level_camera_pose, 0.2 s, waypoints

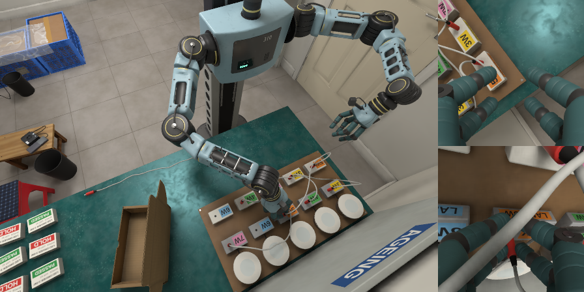R 232 762 143, 40 89 -21, 73 -18 66, 1, tips 19 -8 131, 19 8 131, -19 11 132, -19 -10 131. L 463 657 411, -49 86 -14, 19 26 95, 28, tips 19 22 131, 19 -22 131, -19 -22 131, -19 23 131. Base. Camera 816, 2 88 47, 100 -2 0
R558691286540589479573482566001t500500500i500500500m500500500r500500500 L616664353451586486519526595028t500500500i500500500m500500500r500500500 B500500500

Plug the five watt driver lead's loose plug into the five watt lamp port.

R558691285541589481571482568007t500493500i500507500m500503499r500496499 Li500499500
